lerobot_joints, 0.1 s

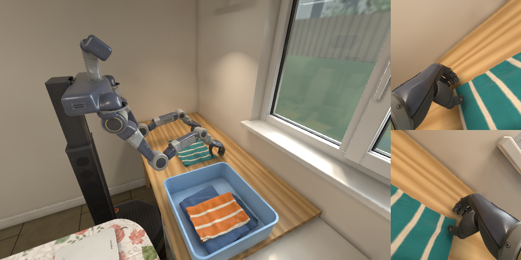R joints 8 36 -23 65 3 -59 15, 655 -154 826, 7 0 -100, 100 0 7, 36, tips 15 21 124, 21 72 125, 4 72 125, -13 73 121, -27 75 109. L joints -19 35 21 67 -12 -58 0, 650 143 827, 8 0 -100, -100 0 -8, 37, tips 15 -21 124, 21 -72 125, 4 -73 125, -13 -72 122, -28 -75 109. Torso joints 593. Base. Camera 101 -1023 1542, 37 81 -46, 91 -42 0
{"right_j1.pos": 7.8, "right_j2.pos": 36.2, "right_j3.pos": -22.9, "right_j4.pos": 65.3, "right_j5.pos": 3.3, "right_j6.pos": -58.9, "right_j7.pos": 15.4, "right_grip.pos": 38, "right_thumb_x.pos": 15.1, "right_thumb_y.pos": 20.9, "right_thumb_z.pos": 124.3, "right_index_x.pos": 21.4, "right_index_y.pos": 72.4, "right_index_z.pos": 125.5, "right_middle_x.pos": 4.1, "right_middle_y.pos": 72.3, "right_middle_z.pos": 125.0, "right_ring_x.pos": -12.6, "right_ring_y.pos": 73.1, "right_ring_z.pos": 121.1, "right_little_x.pos": -27.4, "right_little_y.pos": 74.9, "right_little_z.pos": 109.1, "left_j1.pos": -18.9, "left_j2.pos": 34.9, "left_j3.pos": 20.5, "left_j4.pos": 66.7, "left_j5.pos": -11.6, "left_j6.pos": -58.1, "left_j7.pos": -0.4, "left_grip.pos": 38, "left_thumb_x.pos": 15.3, "left_thumb_y.pos": -20.9, "left_thumb_z.pos": 124.4, "left_index_x.pos": 21.3, "left_index_y.pos": -72.3, "left_index_z.pos": 125.0, "left_middle_x.pos": 4.2, "left_middle_y.pos": -72.8, "left_middle_z.pos": 124.9, "left_ring_x.pos": -12.7, "left_ring_y.pos": -72.3, "left_ring_z.pos": 122.1, "left_little_x.pos": -27.8, "left_little_y.pos": -74.8, "left_little_z.pos": 108.9, "t1.pos": 592.9, "forward.pos": 0.0, "left.pos": 0.0, "turn_left.pos": 0.0}

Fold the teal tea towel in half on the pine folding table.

{"right_j1.pos": 8.5, "right_j2.pos": 33.4, "right_j3.pos": -23.1, "right_j4.pos": 67.9, "right_j5.pos": 1.2, "right_j6.pos": -55.3, "right_j7.pos": 16.1, "right_grip.pos": 38, "right_thumb_x.pos": 15.2, "right_thumb_y.pos": 20.7, "right_thumb_z.pos": 124.5, "right_index_x.pos": 21.2, "right_index_y.pos": 73.1, "right_index_z.pos": 125.4, "right_middle_x.pos": 4.1, "right_middle_y.pos": 72.1, "right_middle_z.pos": 124.9, "right_ring_x.pos": -12.5, "right_ring_y.pos": 73.1, "right_ring_z.pos": 121.1, "right_little_x.pos": -27.2, "right_little_y.pos": 74.7, "right_little_z.pos": 108.9, "left_j1.pos": -19.4, "left_j2.pos": 32.6, "left_j3.pos": 20.4, "left_j4.pos": 68.6, "left_j5.pos": -11.3, "left_j6.pos": -54.6, "left_j7.pos": 0.1, "left_grip.pos": 38, "left_thumb_x.pos": 15.3, "left_thumb_y.pos": -21.0, "left_thumb_z.pos": 124.4, "left_index_x.pos": 20.4, "left_index_y.pos": -72.8, "left_index_z.pos": 125.0, "left_middle_x.pos": 4.2, "left_middle_y.pos": -72.9, "left_middle_z.pos": 124.9, "left_ring_x.pos": -12.4, "left_ring_y.pos": -72.2, "left_ring_z.pos": 122.4, "left_little_x.pos": -27.7, "left_little_y.pos": -74.8, "left_little_z.pos": 108.9, "t1.pos": 592.9, "forward.pos": -0.2, "left.pos": 0.0, "turn_left.pos": 0.0}
